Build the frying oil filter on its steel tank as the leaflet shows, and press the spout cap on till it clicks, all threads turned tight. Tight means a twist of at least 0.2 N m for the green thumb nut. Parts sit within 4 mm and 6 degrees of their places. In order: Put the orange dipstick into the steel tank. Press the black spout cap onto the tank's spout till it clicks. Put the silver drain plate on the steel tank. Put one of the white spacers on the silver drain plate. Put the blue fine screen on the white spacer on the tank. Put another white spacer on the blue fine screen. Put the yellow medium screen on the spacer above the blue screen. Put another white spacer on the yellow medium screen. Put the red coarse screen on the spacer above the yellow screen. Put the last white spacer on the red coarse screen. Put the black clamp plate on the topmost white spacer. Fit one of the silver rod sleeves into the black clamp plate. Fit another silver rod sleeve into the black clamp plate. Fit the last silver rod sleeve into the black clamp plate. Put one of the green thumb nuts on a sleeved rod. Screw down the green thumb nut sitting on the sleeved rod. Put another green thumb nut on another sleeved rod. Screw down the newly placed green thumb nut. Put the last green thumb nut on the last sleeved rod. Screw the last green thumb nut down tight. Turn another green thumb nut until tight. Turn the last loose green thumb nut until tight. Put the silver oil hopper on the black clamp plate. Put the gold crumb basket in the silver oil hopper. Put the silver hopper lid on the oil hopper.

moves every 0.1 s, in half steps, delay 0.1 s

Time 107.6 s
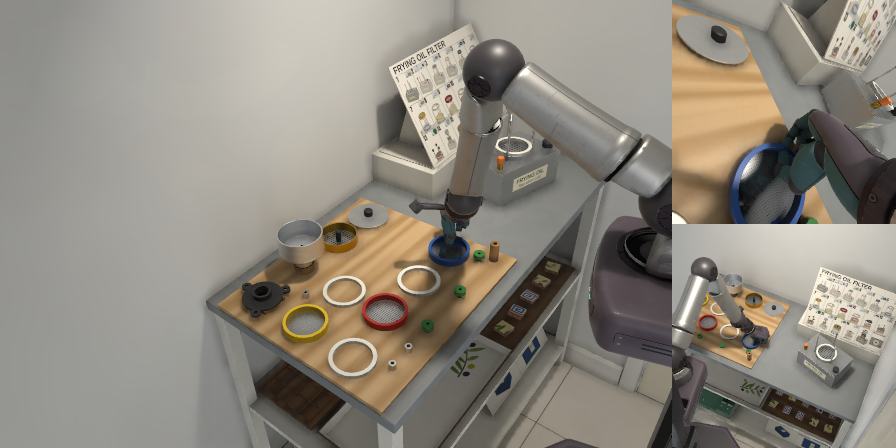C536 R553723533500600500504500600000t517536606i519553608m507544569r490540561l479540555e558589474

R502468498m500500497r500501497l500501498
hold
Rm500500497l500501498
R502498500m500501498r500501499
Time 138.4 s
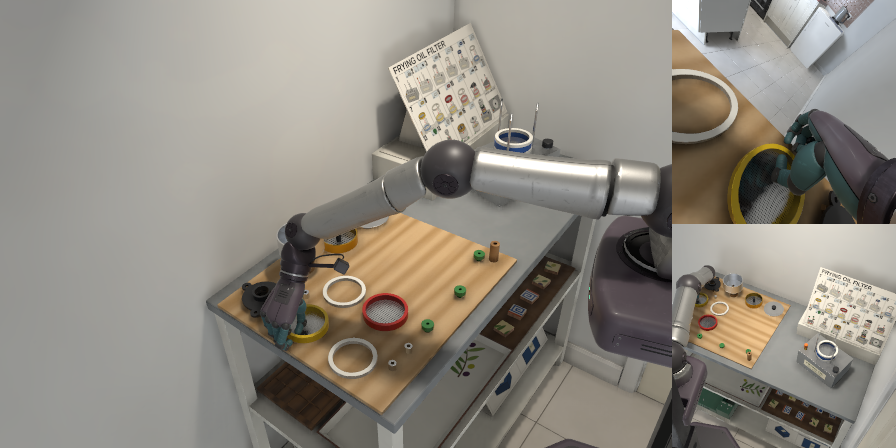C536 R459723457500600500453500412009t518530607i518564607m506543574r490541566l479539560e539624458

Rt500505500i500496501
hold
Ri501495500
R504498500i501494500
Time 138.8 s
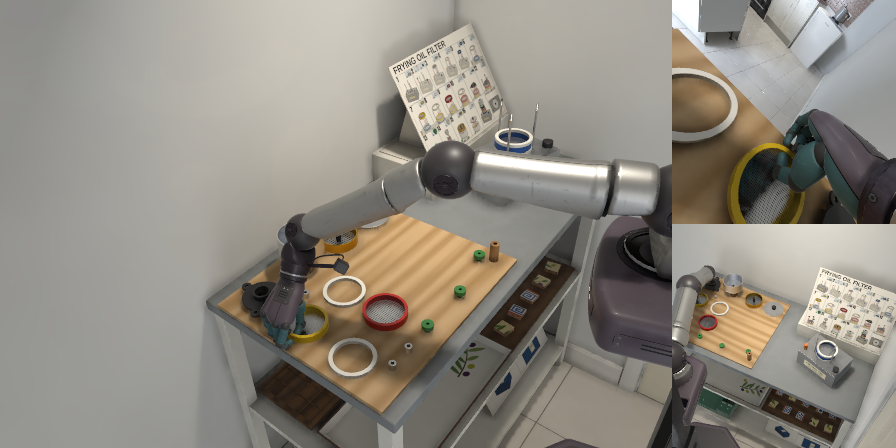C536 R459724457500600500453500412003t518534607i518561608m506543574r490541566l479539560e539625458

Rt500501500
Rt500499500i500495500
Rt500497500i501495500
Rt500501499i500498499l500500499
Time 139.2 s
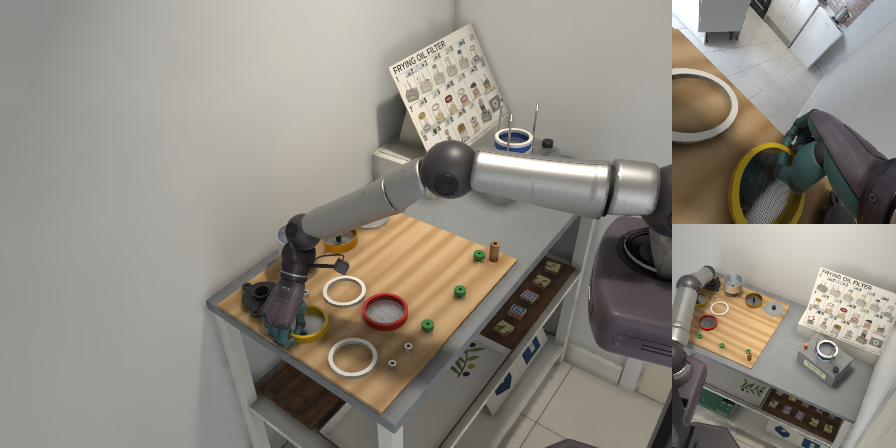C536 R459724457500600500453500412000t518534607i519555608m506543574r490541566l479539560e539625458

Rt500505497i500496497m500500498r500500498l500500498
Rt500507497i500496497m500500497r500500497l500500497
R502494500m500500497r500500497
R502486500i501495497m500500497r500500497l501501497
